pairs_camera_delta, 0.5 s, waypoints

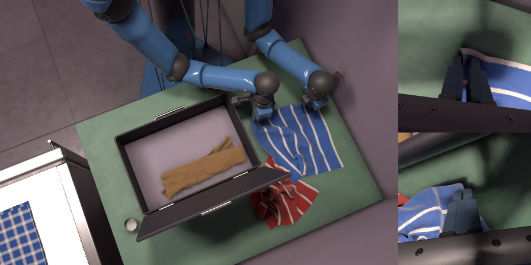R 205 -49 1333, -1 45 89, -25 -87 43, 1. L 416 -113 1386, 14 20 97, 45 86 -24, 12. Base. Camera 1339, 0 -22 -97

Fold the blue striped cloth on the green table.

R: position x=+0 y=+0 z=+0 grip=-1 | L: position x=+3 y=+7 z=+2 rotation rx=+0.5 ry=+0.0 rz=+0.0 grip=-6 | base forward=+0 left=+0 turn_left=+0.0
